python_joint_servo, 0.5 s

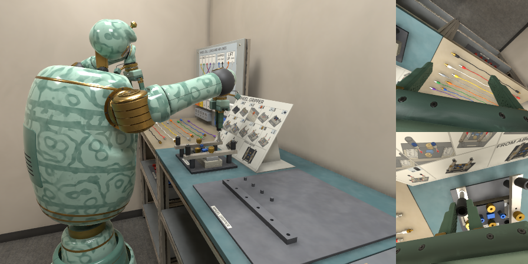R joints 116 10 -102 63 -107 107 37, 600 -65 144, 0 0 -100, -34 -94 0, 19. L joints 154 70 -106 128 158 -123 101, 379 298 273, 21 0 -98, -1 100 0, 110. Torso joints 253. Base. Camera -214 -864 388, 63 74 -24, 76 -65 0
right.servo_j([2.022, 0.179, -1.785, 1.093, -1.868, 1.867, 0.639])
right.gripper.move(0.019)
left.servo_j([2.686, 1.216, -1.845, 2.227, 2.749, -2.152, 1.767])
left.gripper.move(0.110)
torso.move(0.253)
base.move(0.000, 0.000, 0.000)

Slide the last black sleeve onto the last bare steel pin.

right.servo_j([2.012, 0.181, -1.785, 1.095, -1.870, 1.856, 0.646])
right.gripper.move(0.000)
